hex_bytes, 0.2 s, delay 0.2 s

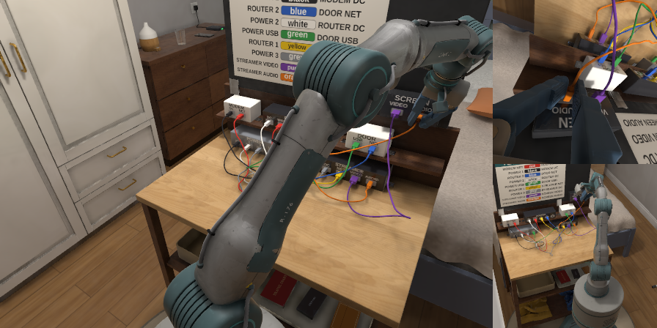R 428 407 778, -2 91 42, -85 -24 48, 13. Base. Camera 645, -3 56 83, 100 5 0

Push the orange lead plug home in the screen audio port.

7FF80180081480D7FDEF3800800800
